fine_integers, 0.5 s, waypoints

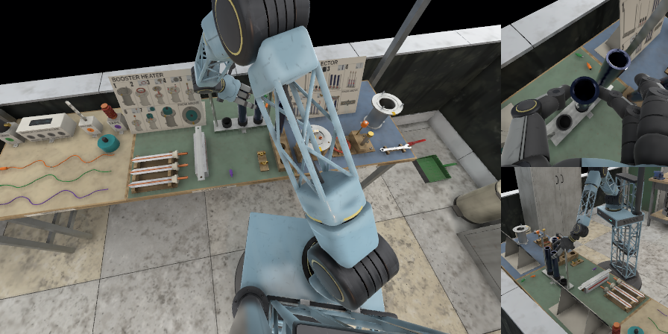R 770 354 994, 62 -36 -70, -50 -87 1, 42, tips 0 -34 175, 30 94 176, 0 31 178, -30 94 176. Camera 4 211 1688, 47 6 -88, 12 -99 0
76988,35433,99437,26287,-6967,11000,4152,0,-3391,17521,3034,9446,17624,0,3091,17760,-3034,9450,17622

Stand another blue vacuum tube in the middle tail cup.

76892,35450,99212,26289,-6952,10950,5137,0,-3852,17531,3034,9445,17622,0,3549,17798,-3034,9448,17620
